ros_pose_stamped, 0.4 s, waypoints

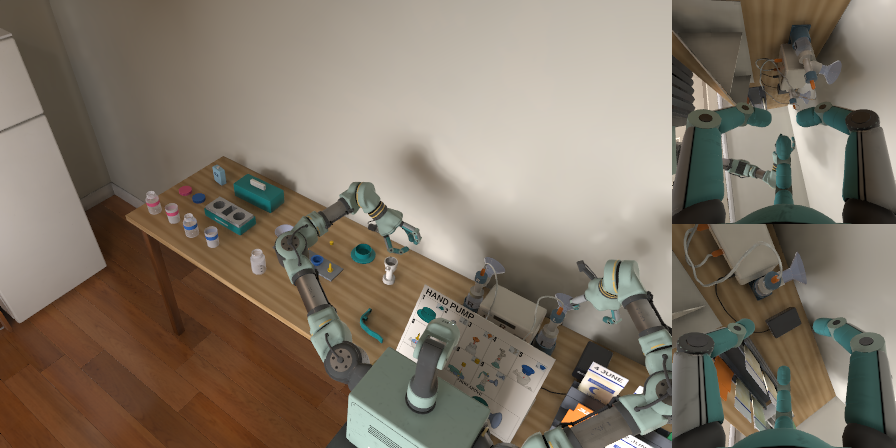R 596 -223 359, 41 9 -91, 57 -81 18, 75, tips 0 -46 146, 40 22 147, -40 23 146. L 525 313 324, 24 -72 -66, 87 46 -19, 31, tips 0 24 133, 20 -12 133, -20 -12 133. Base. Camera -574 -204 1468, 60 45 -67, 61 -79 1
right_pose: {position: {x: 0.5964, y: -0.2232, z: 0.3594}, orientation: {x: 0.926, y: 0.311, z: 0.215, w: 0.024}}
right_gripper: {position: 0.0754}
right_thumb: {thumb_x: 0.0000, thumb_y: -0.0455, thumb_z: 0.1465}
right_index: {index_x: 0.0399, index_y: 0.0223, index_z: 0.1468}
right_middle: {middle_x: -0.0397, middle_y: 0.0228, middle_z: 0.1463}
left_pose: {position: {x: 0.5245, y: 0.3127, z: 0.3245}, orientation: {x: 0.436, y: 0.798, z: -0.283, w: 0.304}}
left_gripper: {position: 0.0310}
left_thumb: {thumb_x: 0.0000, thumb_y: 0.0236, thumb_z: 0.1325}
left_index: {index_x: 0.0204, index_y: -0.0120, index_z: 0.1328}
left_middle: {middle_x: -0.0200, middle_y: -0.0119, middle_z: 0.1328}
base: {forward: 0.0000, left: 0.0000, turn_left: 0.000}

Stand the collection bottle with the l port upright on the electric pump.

right_pose: {position: {x: 0.5966, y: -0.2227, z: 0.3591}, orientation: {x: 0.926, y: 0.311, z: 0.214, w: 0.023}}
right_gripper: {position: 0.0747}
right_thumb: {thumb_x: 0.0000, thumb_y: -0.0449, thumb_z: 0.1460}
right_index: {index_x: 0.0398, index_y: 0.0224, index_z: 0.1469}
right_middle: {middle_x: -0.0396, middle_y: 0.0229, middle_z: 0.1464}
left_pose: {position: {x: 0.5252, y: 0.3119, z: 0.3259}, orientation: {x: 0.436, y: 0.798, z: -0.282, w: 0.304}}
left_gripper: {position: 0.0316}
left_thumb: {thumb_x: 0.0000, thumb_y: 0.0237, thumb_z: 0.1325}
left_index: {index_x: 0.0201, index_y: -0.0120, index_z: 0.1330}
left_middle: {middle_x: -0.0208, middle_y: -0.0122, middle_z: 0.1331}
